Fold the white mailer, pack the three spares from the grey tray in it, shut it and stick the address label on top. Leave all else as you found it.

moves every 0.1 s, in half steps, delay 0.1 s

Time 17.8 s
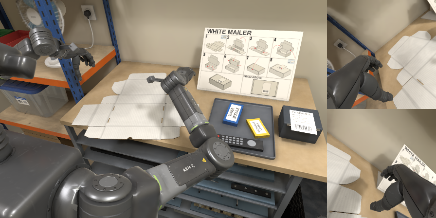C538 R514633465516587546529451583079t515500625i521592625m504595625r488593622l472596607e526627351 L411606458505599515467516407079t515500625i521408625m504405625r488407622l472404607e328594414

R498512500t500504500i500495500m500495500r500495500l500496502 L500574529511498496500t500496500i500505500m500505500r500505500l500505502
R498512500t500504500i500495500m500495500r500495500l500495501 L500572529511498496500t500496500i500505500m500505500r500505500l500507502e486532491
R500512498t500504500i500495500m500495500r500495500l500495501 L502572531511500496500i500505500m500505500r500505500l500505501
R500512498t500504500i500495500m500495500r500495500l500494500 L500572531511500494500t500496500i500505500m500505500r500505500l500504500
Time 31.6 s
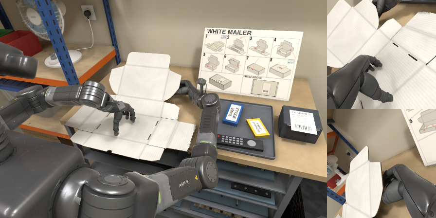C538 R499635460405519526525492597013t514533624i521561626m504561625r488561622l473563609e517642350 L450644412496600494450492414088t515503625i521404625m506395626r488403622l472403606e367613420

L471488433521492488500m498507499e511462506
L485498466m499504500
L496502491
Rt500499501
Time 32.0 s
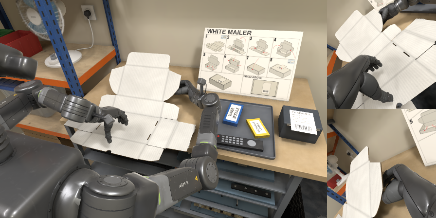C538 R499635460405519526525492596013t515533624i521561626m504561625r488561622l473563609e517642350 L446641402503600505454506412084t515503625i521404625m504404625r488403622l472403606e368608421

hold
Lt500499500i500499500
Lt520489501i501490498m500495500r500499500
Lt548462493i502478492m500483499r499490498l498497499
